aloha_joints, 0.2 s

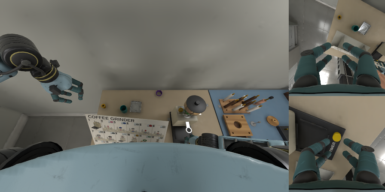R joints 11 75 -86 123 -161 50 55, 156 -287 799, 1 0 -100, -93 -36 0, 32, tips 19 -24 132, 19 24 131, -19 23 131, -19 -23 131. L joints 100 88 -98 137 -88 91 -21, 331 299 1124, 0 0 -100, 34 -94 0, 27, tips 19 22 131, 19 -22 131, -19 -22 131, -19 21 131. Torso joints 844. Base. Head 0 62. Camera 116 0 1525, 47 0 -88, 0 -100 0
[1.754, 1.537, -1.706, 2.386, -1.529, 1.596, -0.373, 0.24, 0.019, 0.022, 0.131, 0.019, -0.022, 0.131, -0.019, -0.022, 0.131, -0.019, 0.021, 0.131, 0.199, 1.304, -1.504, 2.141, -2.802, 0.871, 0.955, 0.29, 0.019, -0.024, 0.132, 0.019, 0.024, 0.131, -0.019, 0.023, 0.131, -0.019, -0.023, 0.131, 0.844, 0.000, 0.000, 0.000, -0.001, 1.080]

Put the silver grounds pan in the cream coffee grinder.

[1.754, 1.537, -1.706, 2.386, -1.529, 1.596, -0.373, 0.24, 0.019, 0.021, 0.131, 0.019, -0.021, 0.131, -0.019, -0.022, 0.131, -0.019, 0.021, 0.131, 0.203, 1.340, -1.497, 2.192, -2.792, 0.888, 0.954, 0.29, 0.018, -0.024, 0.132, 0.019, 0.024, 0.131, -0.019, 0.024, 0.131, -0.019, -0.024, 0.131, 0.844, 0.000, 0.000, 0.000, -0.003, 1.080]
